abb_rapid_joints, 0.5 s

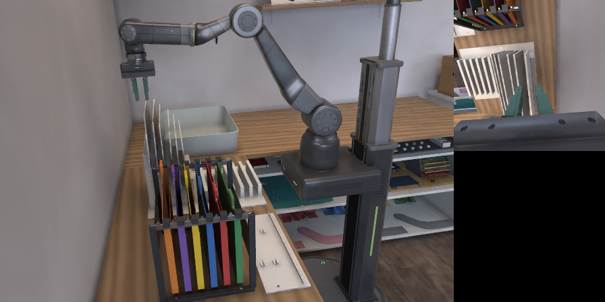R joints 4 44 40 0 96 87, 685 -105 442, 0 0 -100, 100 -1 0, 22. Torso joints 526. Base. Camera 592 1194 766, -14 -91 -40, -98 17 -5
MoveAbsJ [3.7,44.4,40.0,0.2,95.5,86.9], vmax, fine, tool0;
g_MoveTo 21.6;
Set_torso [525.6];
Set_base [0.0,0.0,0.0];

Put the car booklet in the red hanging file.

MoveAbsJ [4.4,44.8,39.2,0.0,95.9,86.2], vmax, fine, tool0;
Set_base [-0.1,0.0,0.0];
